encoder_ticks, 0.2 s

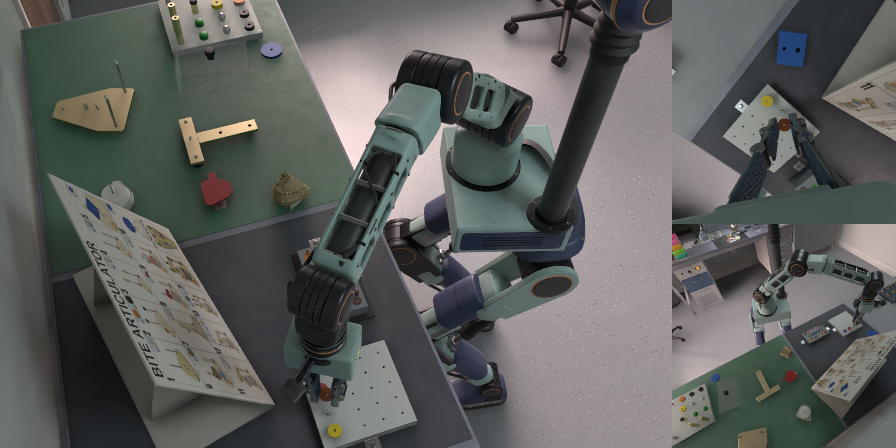R joints -51 40 13 66 -9 75 -12, 348 513 82, 1 0 -100, 97 -25 0, 20. Torso joints 238. Base. Camera 325 976 1138, 0 -60 -80, -100 1 -1
1466,2502,2193,2794,1950,2903,1910,20,238,0,0,2048

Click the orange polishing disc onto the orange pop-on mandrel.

1505,2428,2193,2885,1963,2885,1897,12,238,0,0,2048
